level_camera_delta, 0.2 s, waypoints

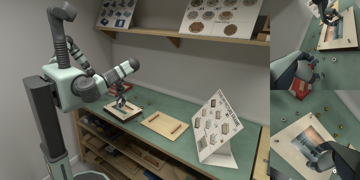R -133 680 1126, -41 85 -33, 64 53 55, 23, tips 13 22 104, 20 57 106, 5 58 106, -8 34 55. L -269 649 1314, 0 100 0, -99 0 -12, 32, tips 13 -17 104, 20 -62 105, 6 -61 105, -8 -33 56. Base. Camera 1617, 0 43 90, 100 1 0

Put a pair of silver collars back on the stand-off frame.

R535479474516470493509t500495500i500504500m500504500r500500499 L520506479500524500501t500500500i500500500m500500500r500500500 B500500500
